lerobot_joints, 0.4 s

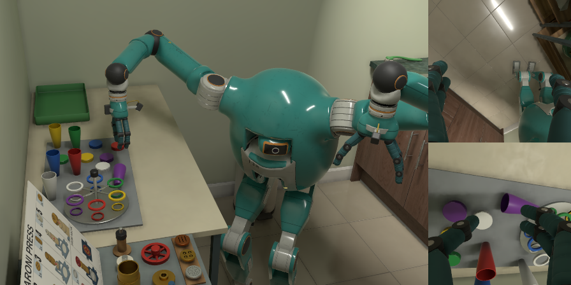R joints 112 139 -84 126 111 -77 -39, 325 -472 885, 12 8 -99, 62 77 14, 53, tips 0 -36 146, 12 35 147, -12 35 147. L joints 155 92 -89 96 -62 115 -50, 446 341 1092, 0 0 -100, 0 -100 0, 126, tips 0 75 145, 12 -74 147, -12 -74 147. Torso joints 338. Base. Camera 1511 384 1692, -80 -34 -49, -42 91 5
{"right_j1.pos": 112.0, "right_j2.pos": 138.7, "right_j3.pos": -83.7, "right_j4.pos": 126.1, "right_j5.pos": 110.8, "right_j6.pos": -76.5, "right_j7.pos": -39.3, "right_grip.pos": 42, "right_thumb_x.pos": 0.0, "right_thumb_y.pos": -35.7, "right_thumb_z.pos": 145.5, "right_index_x.pos": 11.5, "right_index_y.pos": 34.7, "right_index_z.pos": 146.6, "right_middle_x.pos": -11.5, "right_middle_y.pos": 34.7, "right_middle_z.pos": 146.6, "left_j1.pos": 154.8, "left_j2.pos": 92.2, "left_j3.pos": -88.8, "left_j4.pos": 95.6, "left_j5.pos": -62.1, "left_j6.pos": 115.1, "left_j7.pos": -49.5, "left_grip.pos": 100, "left_thumb_x.pos": 0.0, "left_thumb_y.pos": 75.1, "left_thumb_z.pos": 145.4, "left_index_x.pos": 11.5, "left_index_y.pos": -74.1, "left_index_z.pos": 146.5, "left_middle_x.pos": -11.5, "left_middle_y.pos": -74.1, "left_middle_z.pos": 146.5, "t1.pos": 337.8, "forward.pos": 0.0, "left.pos": 0.0, "turn_left.pos": 0.0}

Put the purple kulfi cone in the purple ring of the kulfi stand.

{"right_j1.pos": 110.9, "right_j2.pos": 140.3, "right_j3.pos": -84.7, "right_j4.pos": 126.8, "right_j5.pos": 111.9, "right_j6.pos": -71.1, "right_j7.pos": -24.6, "right_grip.pos": 43, "right_thumb_x.pos": 0.0, "right_thumb_y.pos": -35.9, "right_thumb_z.pos": 145.5, "right_index_x.pos": 11.5, "right_index_y.pos": 34.5, "right_index_z.pos": 146.7, "right_middle_x.pos": -11.5, "right_middle_y.pos": 34.5, "right_middle_z.pos": 146.7, "left_j1.pos": 154.8, "left_j2.pos": 92.2, "left_j3.pos": -88.9, "left_j4.pos": 95.6, "left_j5.pos": -62.1, "left_j6.pos": 115.0, "left_j7.pos": -49.5, "left_grip.pos": 100, "left_thumb_x.pos": 0.0, "left_thumb_y.pos": 75.1, "left_thumb_z.pos": 145.4, "left_index_x.pos": 11.5, "left_index_y.pos": -74.1, "left_index_z.pos": 146.5, "left_middle_x.pos": -11.5, "left_middle_y.pos": -74.1, "left_middle_z.pos": 146.5, "t1.pos": 338.1, "forward.pos": 0.1, "left.pos": 0.0, "turn_left.pos": 0.0}
